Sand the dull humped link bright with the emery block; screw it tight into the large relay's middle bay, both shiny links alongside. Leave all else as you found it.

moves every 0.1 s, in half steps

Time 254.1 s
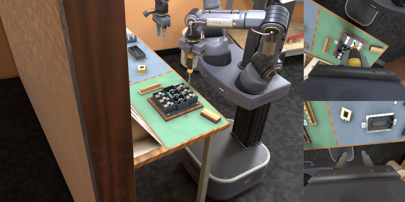C539 R510719655500600500451500587045e569632699 L542710574500600500585500447029e612638543

L504498499500398500500
L504498499500394500500
L504498499498394501500
L504498500500396500500
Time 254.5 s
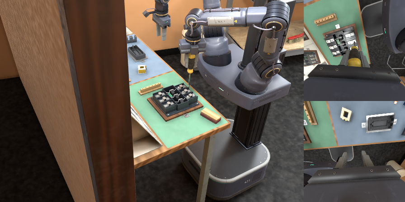C539 R510719655500600500451500587045e569632699 L542710574500600500597500524029e614636547

L503498501500398500500
L503498501500394500500
L503498501500394500500
L504498500500396500500
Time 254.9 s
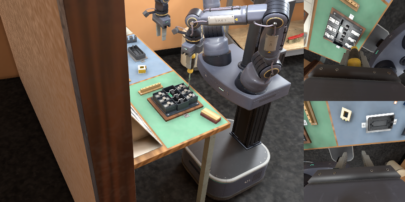C539 R510719655500600500451500587045e569632699 L542710574500600500550500586029e615634550

L503500501500396500500e501498508
L503500501500398500500
L503498501500398500500
L503498501500394500500
